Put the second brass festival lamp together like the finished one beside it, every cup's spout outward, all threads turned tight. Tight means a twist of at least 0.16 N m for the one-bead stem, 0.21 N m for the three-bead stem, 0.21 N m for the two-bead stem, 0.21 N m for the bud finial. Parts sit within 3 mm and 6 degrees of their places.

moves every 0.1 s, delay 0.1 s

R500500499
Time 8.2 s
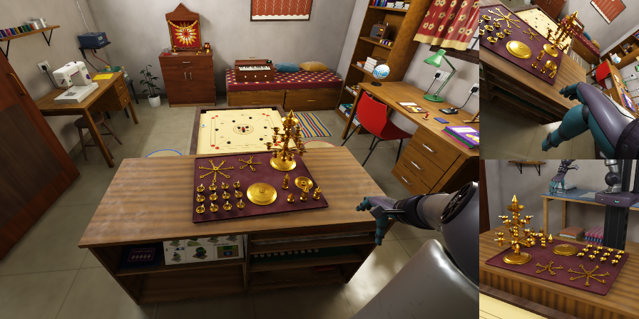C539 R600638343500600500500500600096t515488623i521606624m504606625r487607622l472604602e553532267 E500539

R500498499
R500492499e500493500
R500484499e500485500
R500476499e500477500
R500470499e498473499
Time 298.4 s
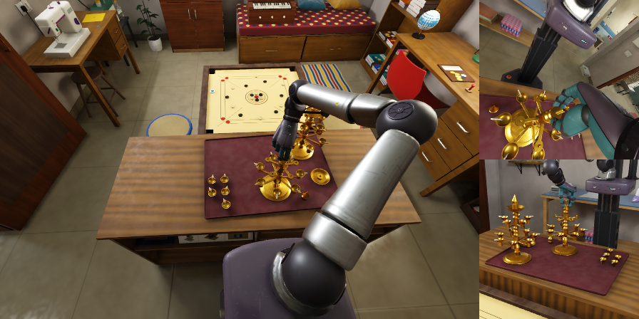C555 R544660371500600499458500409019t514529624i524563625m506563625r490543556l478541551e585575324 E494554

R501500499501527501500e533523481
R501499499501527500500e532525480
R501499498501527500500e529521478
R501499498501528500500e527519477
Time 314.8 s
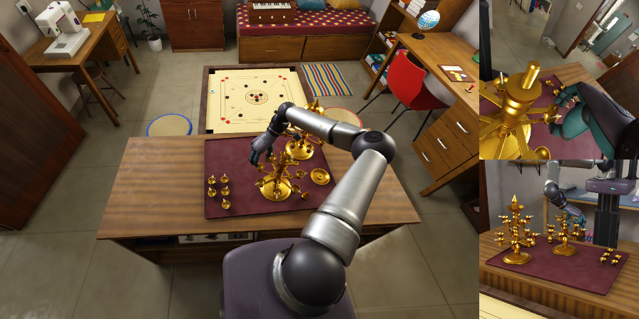C555 R524687381499599489415493448040t515519624i524575625m507574625r490540566l479539560e587605333 E494554

hold
hold
hold
R499506499
R499512499
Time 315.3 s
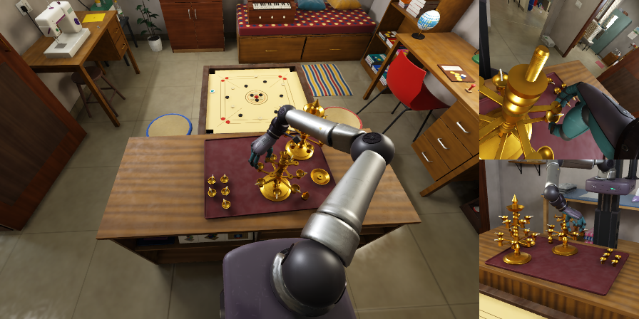C555 R524689381499599489414493449040t515519624i524575625m507574625r490540566l479539560e587607333 E494554

R499517499
R500517499
R500517499
R500516499
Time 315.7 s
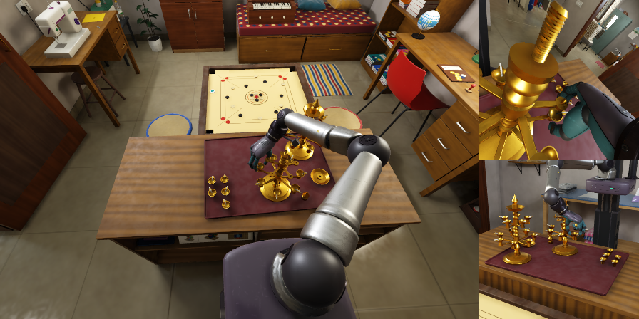C555 R524694381499599489414493449040t515519624i524575625m507574625r490540566l479539560e586610333 E494554

R500512499
hold
hold
hold
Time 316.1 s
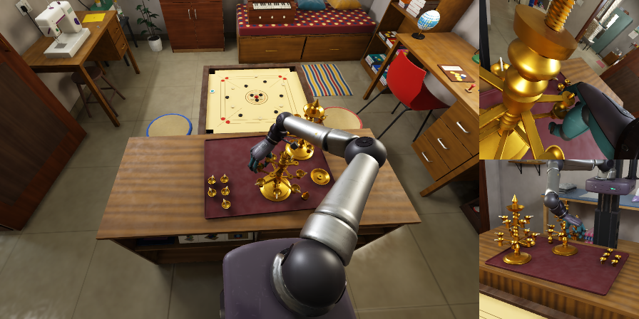C555 R524698381499599489414493449040t515519624i524575625m507574625r490540566l479539560e586612334 E494554

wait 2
R500499500t500505500i500494500m500494500
Rt500512500i500488500m500488500
Ri500488500m500488500
Rt500510500i500494500m500495500
Rt500502500i500499500m500495500
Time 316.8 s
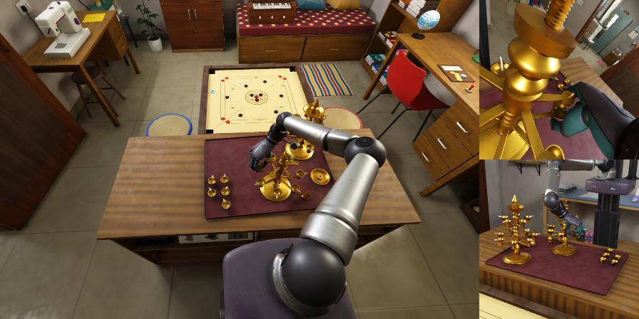C555 R524698381499599489414493449021t515528624i524564626m507564625r490540566l479539560e585613334 E494554

R501500499500501500500t500502500i500501500
Rt500500499i500498500m500499500
Rt500505499i499495499m499499499r500500498l500500498
Rt500502499i499496499m499500499r500500497l501500497
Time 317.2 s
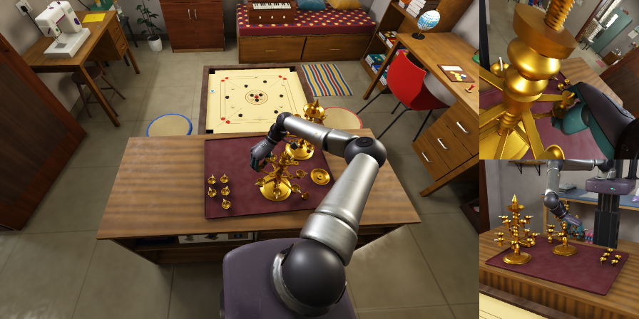C555 R524698381499599489414493450015t515532624i524564626m507561626r490540566l479539560e586613334 E494554

R500499499t500503500m500499499r500500497
Rr500500497l501501498
Rl500501498
Rt501503499r500501498
Rr500501498l500501498
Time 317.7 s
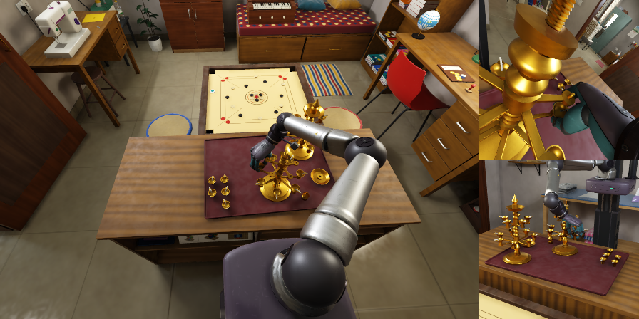C555 R524698381499599489414493450014t515533624i523562625m506561625r490540562l479540556e586613334 E494554

Rm500498500
Ri500497499
R500499499500499500500t500503499r500500499
R500499499500496500500t500504499
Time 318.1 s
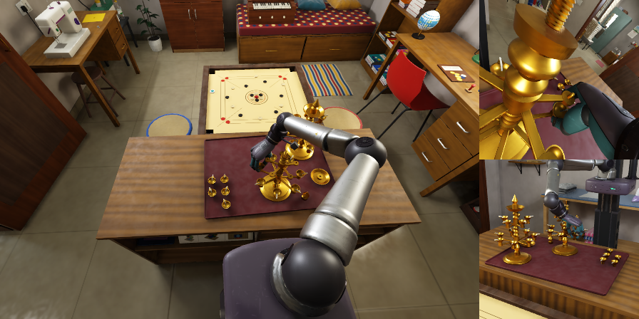C555 R524698381499599489414493450013t515533624i524562625m506560625r490541560l479541554e586613334 E494554

R500499499500493500500l500500499
R500499499500494500500r499501499
Rt501503499r500501499
Rt500501500i500499500m500499500r501500500
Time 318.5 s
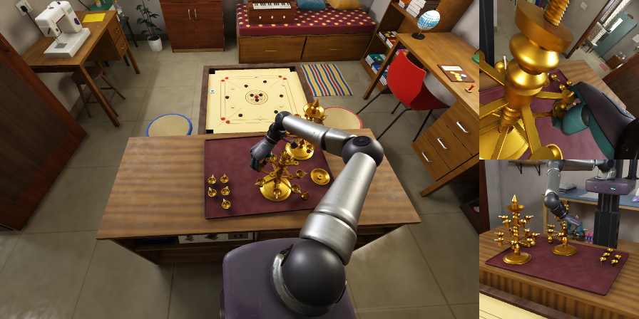C555 R524698381499599489417493445013t515533624i524562625m506560625r490542559l479541553e584613335 E494554

Rt500499500i500501500m500501500r500499501l500500501
Rt500497500i500503500m500503500
Rt500495500i500505500m500506500
Rt500486500i500512500m500515500r500500502l501499502
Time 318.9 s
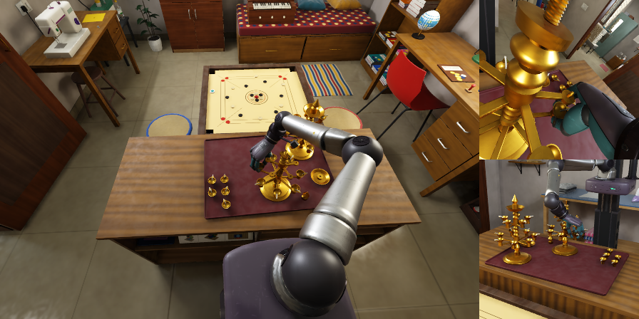C555 R524698381499599489417493444017t514531624i524564625m506562625r490541560l478541554e584613335 E494554

Rt500489501m500512500r500499503l501498503
Rl500499504
Rr500499503l500499502
Rt501499500r500500502l500500502
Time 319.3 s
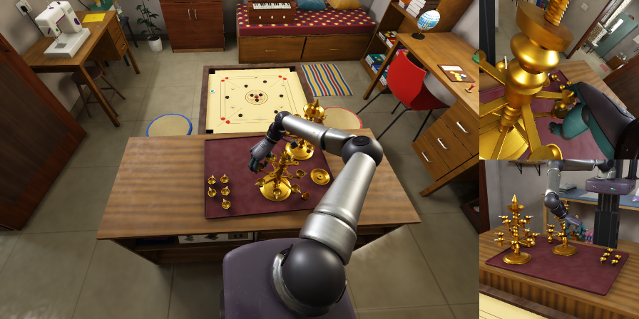C555 R524698381499599489417493444041t514519625i524575625m507575625r490540563l479539558e584613335 E494554

Rr500500502
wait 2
R500487499m500499500
R499474498500501500500
R493458498500504500500
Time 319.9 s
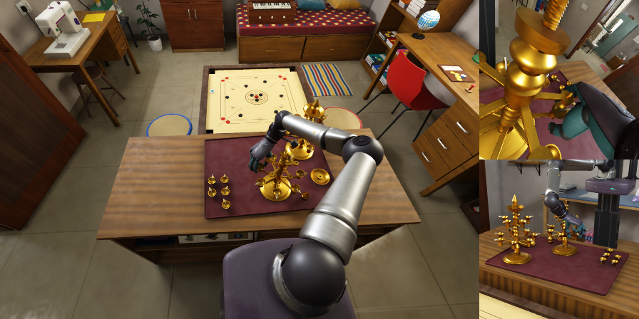C555 R524696381499599489417493444041t515519624i524575625m507575625r490540565l479539559e584612335 E494554

R485453498501510500500
R468466497501521501500e514488489
R451485496502531501500e514498489
R439503494503538501500
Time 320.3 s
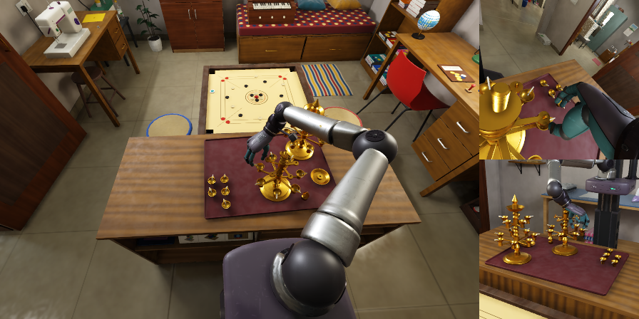C555 R517683381498599490410494457041t515519624i524575625m507575625r490540565l479539559e587604333 E494554

R434511495503541501500
R433515494504542501500
R435520494504541501500
R446532494504539501500
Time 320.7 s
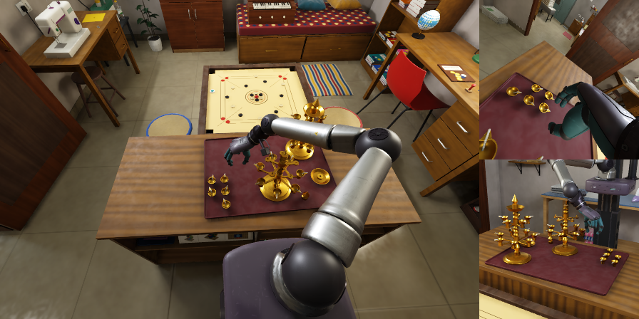C555 R495687380494600495400494502041t515519624i524575625m507575625r490540565l479539559e588602332 E494554

R460545495504537501500
R477555497503532500500
R490558498503526500500
R498552500503520500500
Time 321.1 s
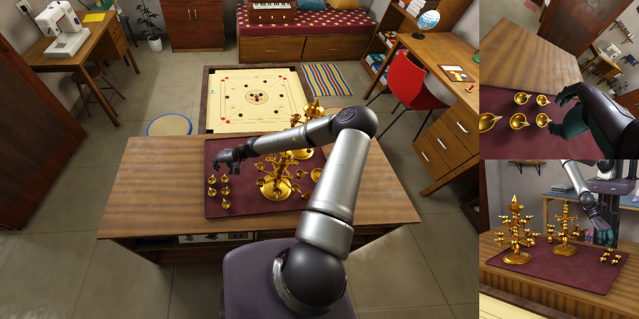C555 R482702378493600500409494542041t515519624i524575625m507575625r490540565l479539559e571590340 E494554

R502541500503515500500
R502524500502509499500
R502511500
hold
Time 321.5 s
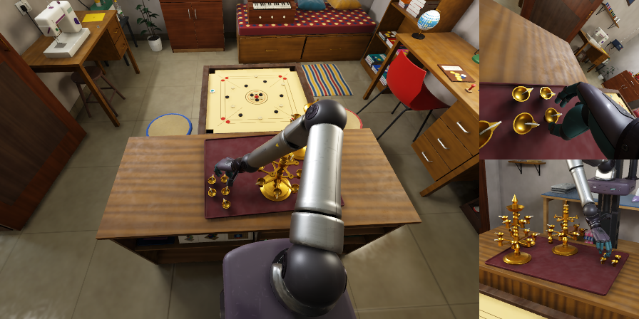C555 R482715378494600504417493556041t515519624i524575625m507575625r490540565l479539559e554591345 E494554

hold
R501500499
hold
R501502499
R501507499500499500500
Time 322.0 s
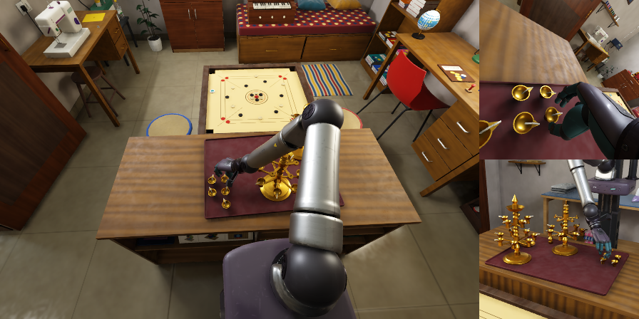C555 R482715379494600504418493556041t515519624i524575625m507575625r490540565l479539559e552590346 E494554

R501511499
R501513499
R500513499t500503500i500499500m500499500
R500512499t500507499i500497500m500496499r500501499l500500499
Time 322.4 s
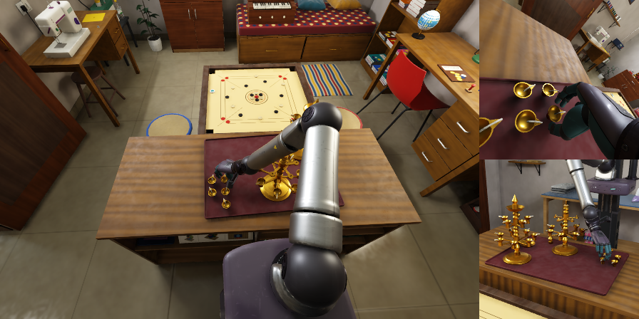C555 R482719379494600504417493555041t515519624i524575625m507575625r490540565l479539559e553594347 E494554

R500510499t500505500i500495500m500496500r500500501l500500501
R501509499t500501500i499500500m500499500r500500501
R501508499t500504500i500498500m500498500r499500500l501500500
R501507500t500509498i500496499m500496499r500500497l501500497
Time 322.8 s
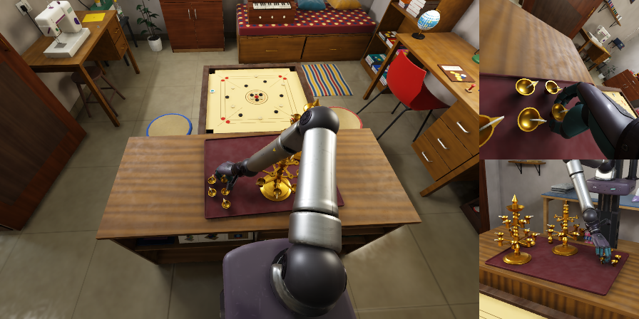C555 R482723378494600504417493555033t515524624i523572625m506571625r490540566l478539560e553597347 E494554

R501505500t500503500i500496500m500496500r500500501l501500500
Rt500498500i500501500m500501500r500500501l500500501
Rt500501500i500499500m500499500l500500501
Rt500499500i500498500m500499500
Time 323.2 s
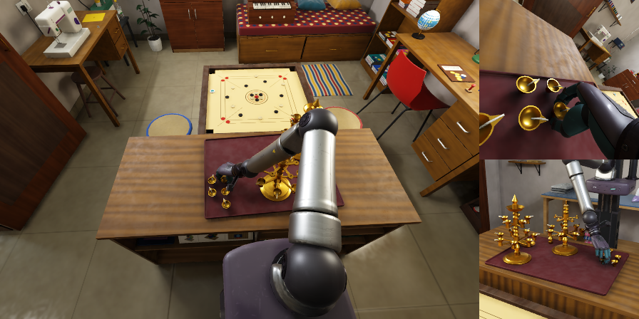C555 R483725379494600504417493555027t515527624i524570625m506569625r490540566l479539559e553599348 E494554

Rt500502500i500499500
R500500499t500502501i500497501m500497501
Ri500494501m500496501
Rt500503500i500495500m500495500
Rt500504500i500494500m500494500
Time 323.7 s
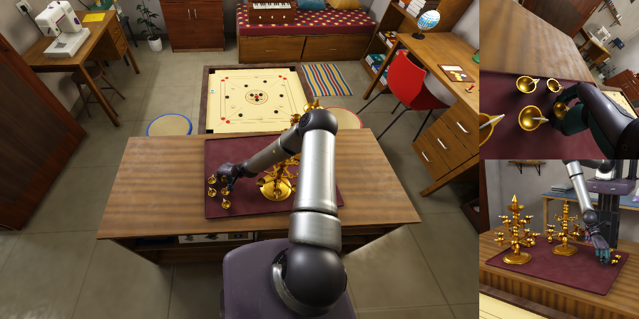C555 R482725379494600504417493555020t515530624i524564626m506564626r490540566l479539559e553600348 E494554

Rt500502499i500497499m500498499
Rt500505499i500496499m500498499r500500499l500500499
Rt501510497i499495498m500497498r500500497l500500497
Rt501511497m500496498l501500497
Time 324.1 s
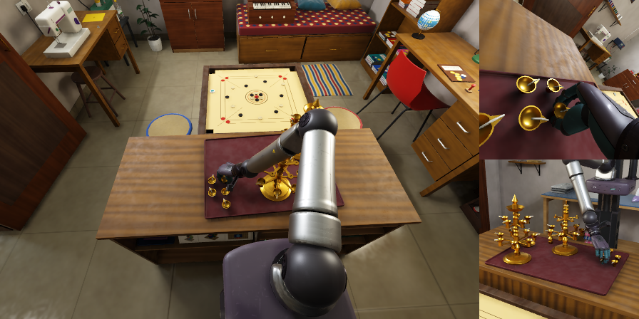C555 R482725379495600504417493555014t515531624i524561625m506561625r490540565l479539559e553600348 E494554

Ri499495498m499496498r500500497
Rr500500497l501501498
Rl501501498
Ri499495499r500500497l500500498
Rl500500498
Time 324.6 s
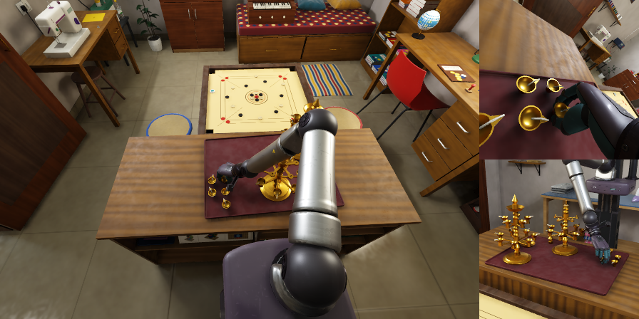C555 R482725379494600504417493555012t515534623i524561625m506560624r490540560l479540554e553600348 E494554

Rr500501497l500500498
hold
R501497499l500501498
R502487499
R505474499r500501499l500501499
R514459501
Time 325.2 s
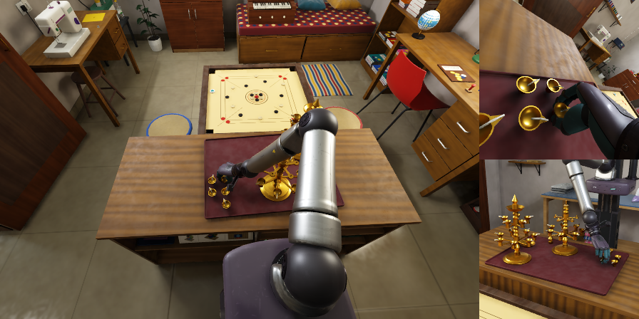C555 R483724379494600504417493555012t515534623i523561625m506560624r490541557l478541551e553599347 E494554

R524448502
R533443503500499500500i499494498r499501499l500501500
R538442503500497500500
R541444503500490500500
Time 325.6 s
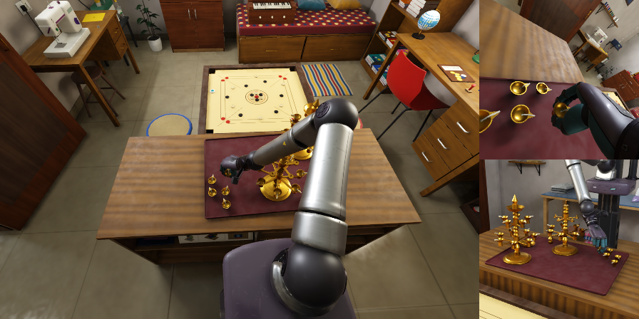C555 R489709379494600504417493555012t515534623i523560625m506560624r490542556l478541551e561586342 E494554

R542445504500482500500e590520454
R542447505500471500500e588545453
R542448506500463500500e567552461
R538453505500458501500
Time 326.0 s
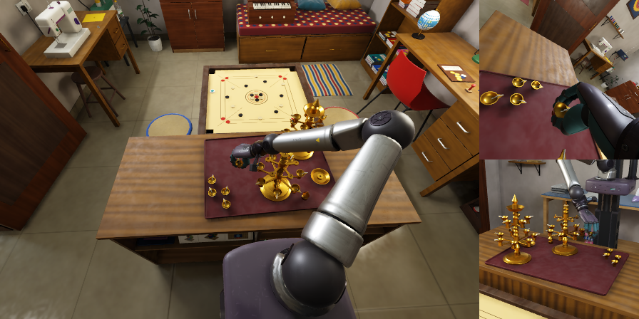C555 R502691381495600503409494540012t515534623i523560625m506560624r490542556l478542551e588588329 E494554

R534457503499456501500
R530462502499455501500
R530464500499456501500
R534468496499459501500
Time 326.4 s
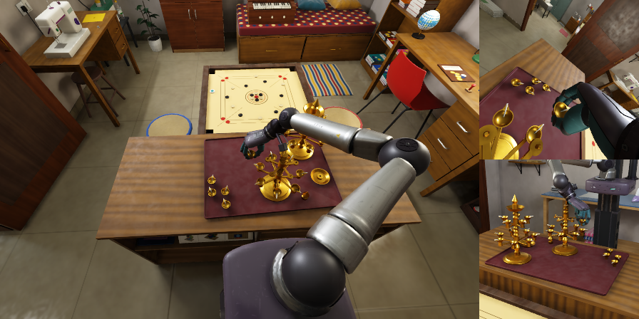C555 R514676382494600500400494493012t515534623i523560625m506560624r490542556l478542551e598601322 E494554

R539474491499465501500
R535489488499476501500
R527504488
R515510492t500509498m501498500r500501500
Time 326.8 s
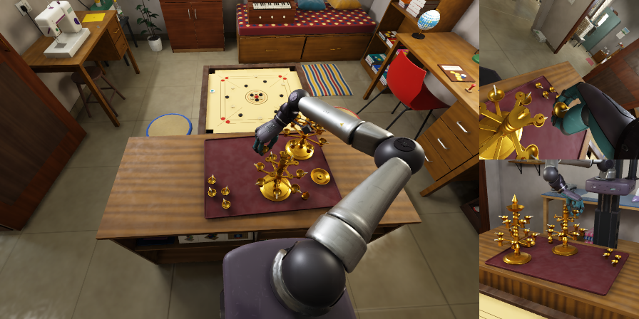C555 R527667380493600497412493453012t515534623i523560625m506560624r490542556l478542551e597601323 E494554

hold
hold
R499500499500500499500
hold
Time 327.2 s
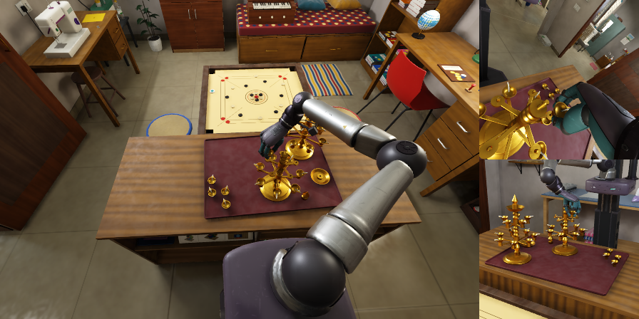C555 R531669378493600497414492450012t515534624i523560625m507561625r490543556l478542551e598602322 E494554

hold
R499500498500501500500
R499501498500503500500
R499503498500504500500
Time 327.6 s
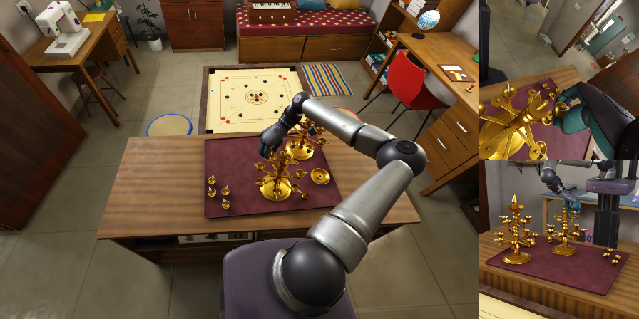C555 R530670378494600497414493450012t515534624i523560625m507561625r490543556l478542551e598602322 E494554

R499504499
R499505499500502501500
R500506499
R500506499
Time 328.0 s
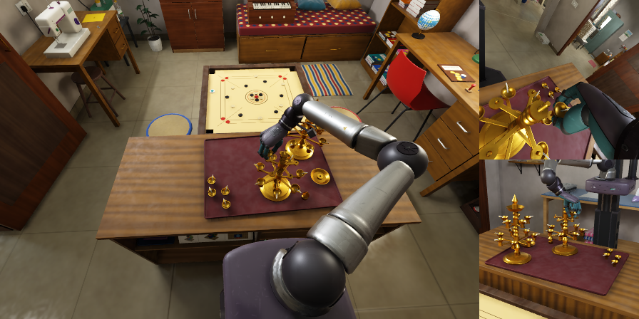C555 R530671378494600497412493453012t515534624i523560625m507561625r490543556l478542551e599603322 E494554

R500506499
R500506499
R499506499
R499505499t502509497m499496498
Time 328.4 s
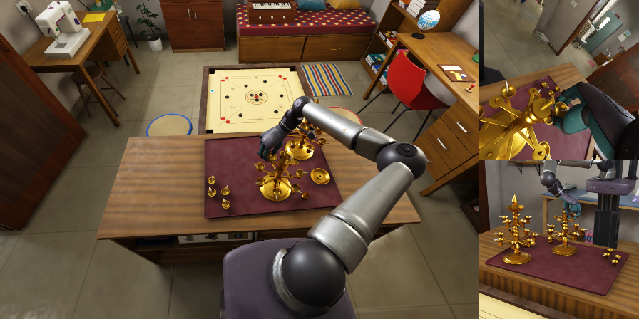C555 R530673378493600497412492453012t515534624i523560625m507561625r490543556l478542551e599604322 E494554

hold
hold
hold
hold
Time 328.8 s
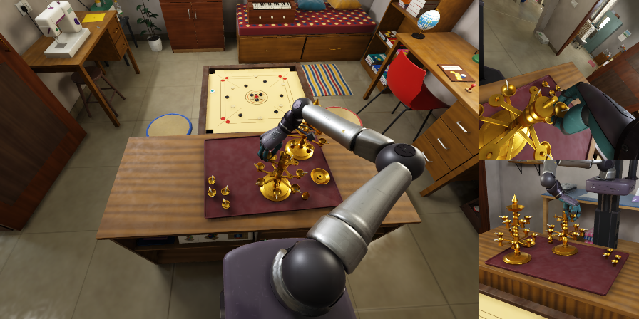C555 R530675378493600497412492453011t515534623i523560625m506560624r490543556l478542551e599605322 E494554

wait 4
Rt500504499i500497500m500499500
R499499499t500501500i500499500m500499500
Rt500498500i500502500m500502500
Rt500496500i500504500m500504500
Rt500489500i500511500m500512500r500499502l500499501
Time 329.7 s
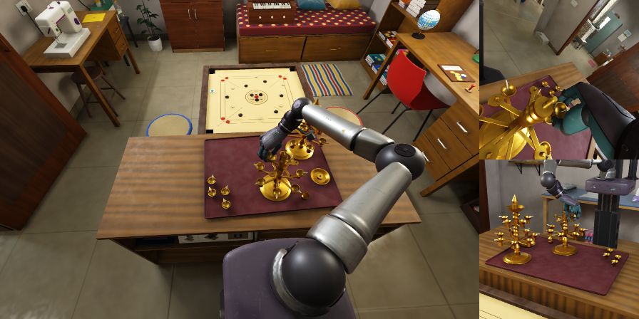C555 R530675378493600497412492453015t515532624i524562625m506561625r490543556l478542551e599605322 E494554

Rt500487500i500513500m500513500r500498504l501498505
Ri500509500r500499503l500499503
Rt500496500r500499506l501498503
Rl501498503
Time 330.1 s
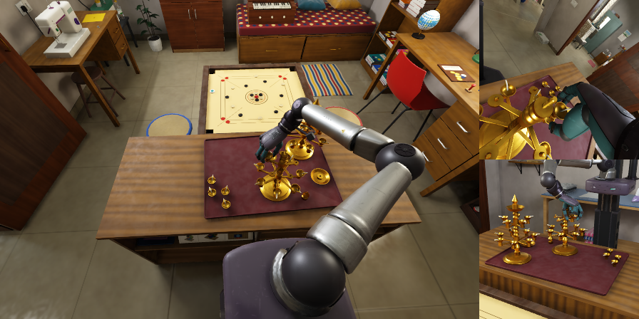C555 R530675378493600497412492453040t515519624i524575625m506574625r490541560l478540555e599605322 E494554

Rr500499505
Rr500500502
Rr500500502l500500501
Rl500500501
hold
Rl500501501
hold
R499497498
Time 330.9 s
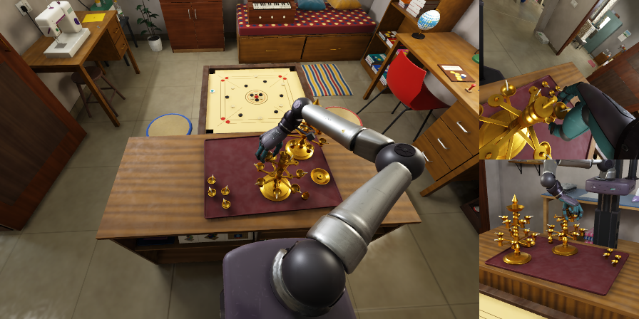C555 R530675378493600497412492453041t515519624i524575625m506575625r490540566l478539559e599605322 E494554

R499488498
R498475498
R496460497500501500500
R491452494500503500500
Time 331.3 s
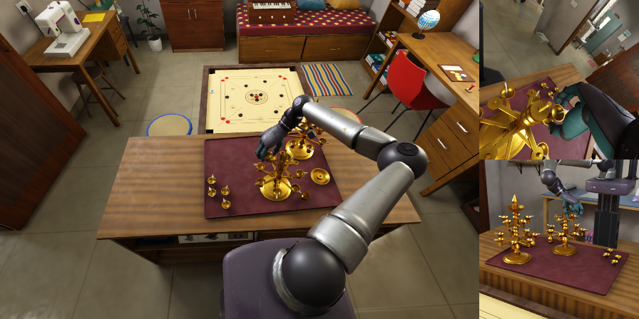C555 R530670378493600497412492453041t515519624i524575625m506575625r490540566l478539559e599603322 E494554

R476464485500509500500
R461483475500514500500
R449502468500518500500e506489490
R445511465500520500500e504491493
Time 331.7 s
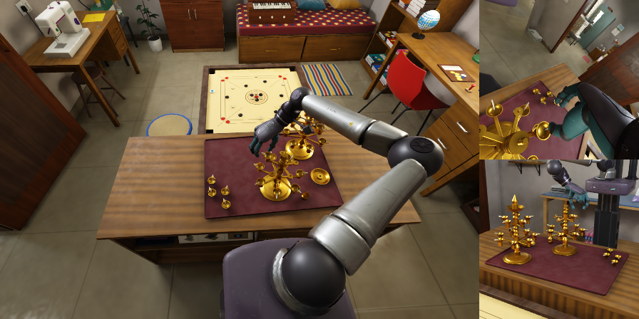C555 R521660373493600497407493463041t515519624i524575625m506575625r490540566l478539559e600595319 E494554

R445516463500519500500e500489497
R446518462500518500500
R448520460500515501500
R450523459500513501500
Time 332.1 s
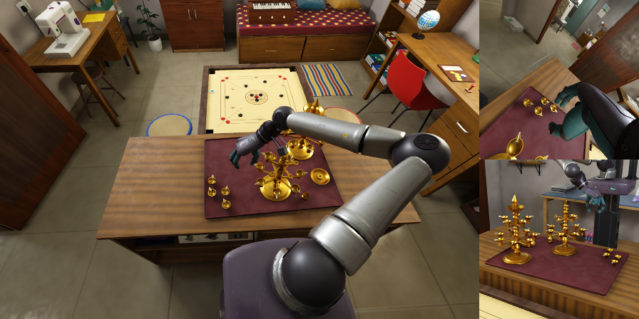C555 R503665361494600499402493484041t515519624i524575625m506575625r490540566l478539559e600591318 E494554

R455529460500511501500
R460536464501510500500
R472547474501509500500
R483556484501509500500
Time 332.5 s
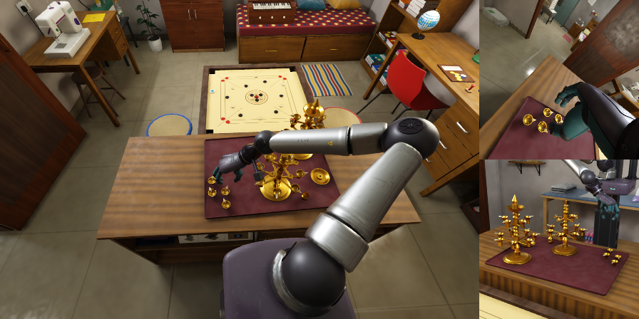C555 R488676349493600500400493497041t515519624i524575625m506575625r490540566l478539559e592584323 E494554

R493562492500508501500
R498565496500508500500
R501565498500508500500
R501562498501507500500
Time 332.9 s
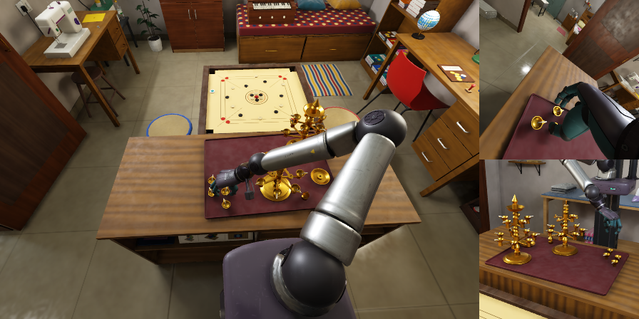C555 R485696346493600500400493507041t515519624i524575625m506575625r490540566l478539559e582587333 E494554

R501553498501505500500
R501541499501503500500
R501525499
hold
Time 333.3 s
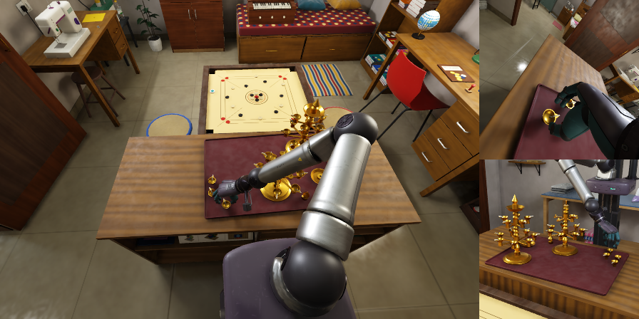C555 R485714346493600501401493513041t515519624i524575625m506575625r490540566l478539559e574596340 E494554

hold
hold
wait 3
R500499500
R501499500
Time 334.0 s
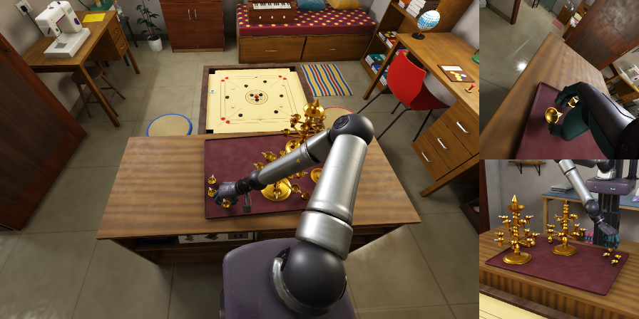C555 R485716346493600501401493513041t515519624i524575625m506575625r490540566l478539559e572598341 E494554

hold
hold
hold
R500504499
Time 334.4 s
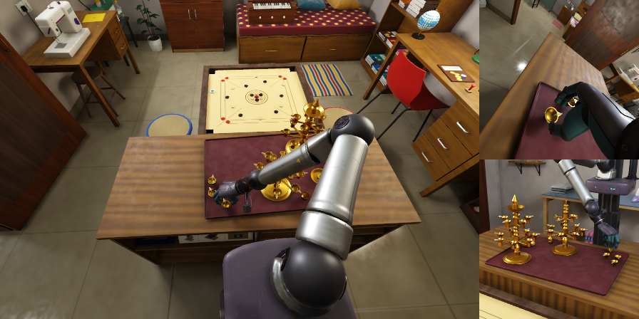C555 R485715346493600501401493513041t515519624i524575625m506575625r490540566l478539559e573598341 E494554

R500509499500501500500
R500513499
R500514499
R500513499t500504500i500498500m500499500r500500499l501500500
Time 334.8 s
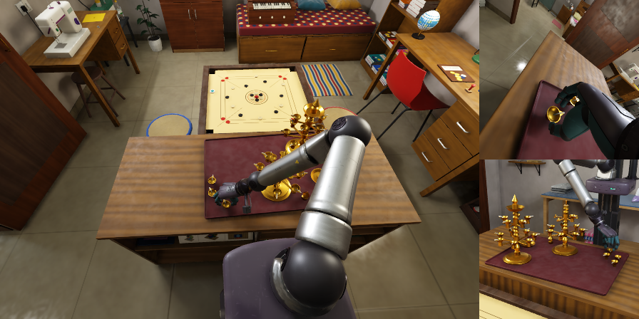C555 R485719346493600501401493514041t515519624i524575625m506575625r490540566l478539559e572600341 E494554

R501511499i500495500m501496500r500500499
R501510499r500499500
R501508500t500503500i500495500m500496500r500500501
R500507499i500496500m500496500
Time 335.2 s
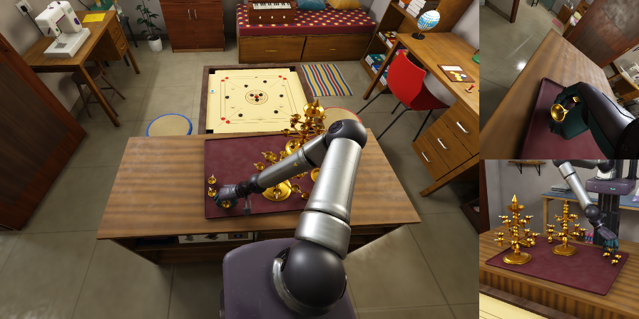C555 R485723346493600501401493514033t515522624i524570625m507571625r490540566l479539559e572604342 E494554

R500506499t500503500m500496500
R500504499
Rt500501500i500499500m499500500r500500499
Rt500505499i499496499m500498499r500500498l500500499
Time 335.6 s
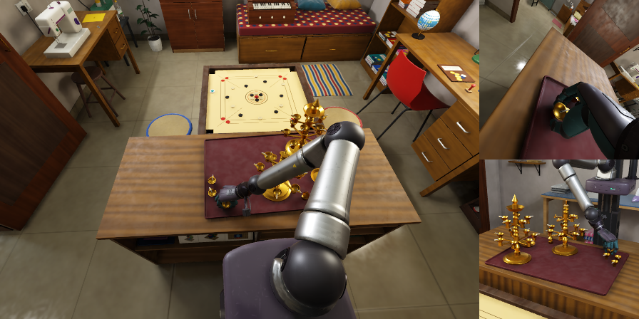C555 R485725346493600501401493514027t515525624i524567625m506567625r490540567l479539559e571606342 E494554

Rt500501500i500499500m500500501r500500499l500500501
R500500499t500504500i500498500m500498500r500500499l500500499
Rt500502501i500497501m500496501r500500501l500500501
Ri500496500m500495500
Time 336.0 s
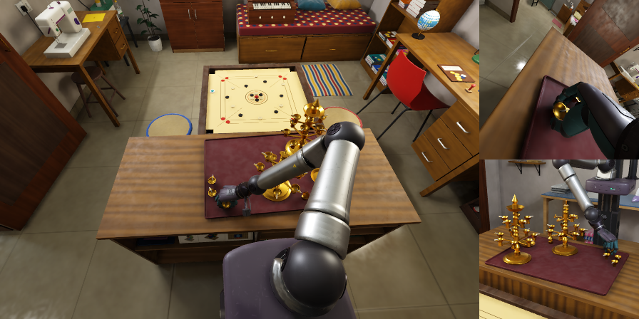C555 R485725346493600501401493514022t515529624i524564625m506566625r490540565l479539559e571606342 E494554

Rt500503500i500496500m500495500
Rt500504500i500497500m500496500
Rt500501500i500499500m501500500
Rt500504499i500497499m500499499r500500499l500500499
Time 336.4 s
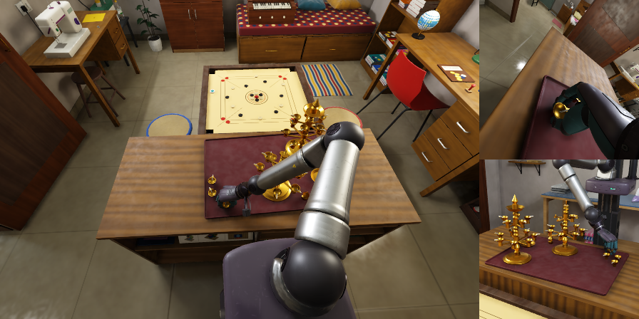C555 R485725346493600501401493514015t515530625i524561626m506560625r490540566l478539560e571606342 E494554

Rt501509497i499495498m500497498r500500497l501500497
Rt501511497i499495498m499495498
Rr500500497l501501497
Ri499494499r500500497
